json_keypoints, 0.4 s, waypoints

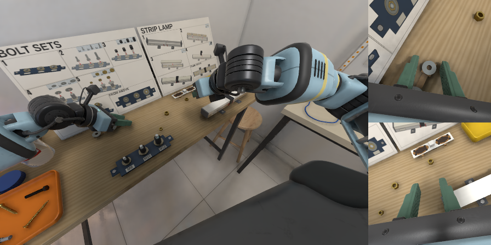R 566 -213 917, 71 6 -70, 8 -100 -1, 33. L 623 82 818, 36 -59 -72, -85 -53 1, 38. Base. Head -20 48. Camera 226 -27 1179, 63 -23 -74, -34 -94 0
{"right": {"points": [480.3, -220.4, 1000.8, 563.6, -186.3, 917.1, 567.6, -239.4, 916.4]}, "left": {"points": [580.0, 153.3, 904.4, 598.9, 67.0, 818.2, 647.7, 97.8, 817.4]}, "base": [0.0, 0.0, 0.000], "head": [-0.349, 0.839]}

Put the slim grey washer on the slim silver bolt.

{"left": {"points": [579.6, 153.7, 904.4, 606.4, 72.2, 818.0, 640.6, 94.2, 817.5]}, "base": [0.1, 0.0, 0.000]}
